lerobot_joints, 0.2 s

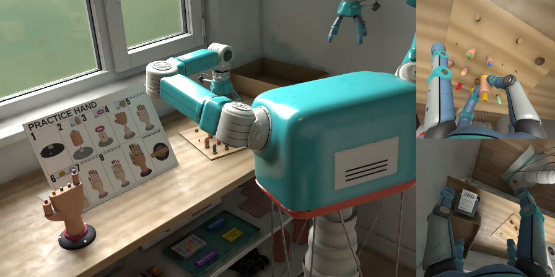R joints 130 78 -93 92 -57 105 131, 438 -324 328, 0 0 -100, 0 100 0, 126, tips 0 -73 123, 72 0 123, 0 72 123, -72 0 123. L joints 97 47 -77 91 -81 89 54, 504 142 110, 1 0 -100, 98 -19 1, 12, tips 0 11 122, 85 0 118, 0 -14 122, -76 0 122. Torso joints 299. Base. Camera -935 692 797, 84 -28 -46, -35 -93 -7
{"right_j1.pos": 129.5, "right_j2.pos": 78.1, "right_j3.pos": -93.3, "right_j4.pos": 91.9, "right_j5.pos": -57.2, "right_j6.pos": 104.8, "right_j7.pos": 131.4, "right_grip.pos": 100, "right_thumb_x.pos": 0.0, "right_thumb_y.pos": -72.6, "right_thumb_z.pos": 123.2, "right_index_x.pos": 72.4, "right_index_y.pos": 0.0, "right_index_z.pos": 123.3, "right_middle_x.pos": 0.0, "right_middle_y.pos": 72.4, "right_middle_z.pos": 123.3, "right_ring_x.pos": -72.4, "right_ring_y.pos": 0.0, "right_ring_z.pos": 123.3, "left_j1.pos": 97.3, "left_j2.pos": 47.1, "left_j3.pos": -76.7, "left_j4.pos": 91.3, "left_j5.pos": -81.0, "left_j6.pos": 88.8, "left_j7.pos": 53.5, "left_grip.pos": 10, "left_thumb_x.pos": 0.0, "left_thumb_y.pos": 11.5, "left_thumb_z.pos": 122.4, "left_index_x.pos": 84.7, "left_index_y.pos": 0.0, "left_index_z.pos": 117.7, "left_middle_x.pos": 0.0, "left_middle_y.pos": -14.0, "left_middle_z.pos": 122.0, "left_ring_x.pos": -75.7, "left_ring_y.pos": 0.0, "left_ring_z.pos": 121.7, "t1.pos": 299.2, "forward.pos": 0.0, "left.pos": 0.0, "turn_left.pos": 0.0}

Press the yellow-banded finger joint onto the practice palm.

{"right_j1.pos": 129.5, "right_j2.pos": 78.1, "right_j3.pos": -93.3, "right_j4.pos": 91.9, "right_j5.pos": -57.2, "right_j6.pos": 104.8, "right_j7.pos": 131.4, "right_grip.pos": 100, "right_thumb_x.pos": 0.0, "right_thumb_y.pos": -72.5, "right_thumb_z.pos": 123.2, "right_index_x.pos": 72.3, "right_index_y.pos": 0.0, "right_index_z.pos": 123.3, "right_middle_x.pos": 0.0, "right_middle_y.pos": 72.3, "right_middle_z.pos": 123.3, "right_ring_x.pos": -72.3, "right_ring_y.pos": 0.0, "right_ring_z.pos": 123.3, "left_j1.pos": 96.6, "left_j2.pos": 56.0, "left_j3.pos": -75.1, "left_j4.pos": 100.3, "left_j5.pos": -79.0, "left_j6.pos": 90.0, "left_j7.pos": 54.5, "left_grip.pos": 0, "left_thumb_x.pos": 0.0, "left_thumb_y.pos": -0.5, "left_thumb_z.pos": 115.4, "left_index_x.pos": 85.0, "left_index_y.pos": 0.0, "left_index_z.pos": 117.8, "left_middle_x.pos": 0.0, "left_middle_y.pos": 4.1, "left_middle_z.pos": 112.0, "left_ring_x.pos": -75.8, "left_ring_y.pos": 0.0, "left_ring_z.pos": 121.8, "t1.pos": 299.1, "forward.pos": 0.0, "left.pos": 0.0, "turn_left.pos": 0.0}
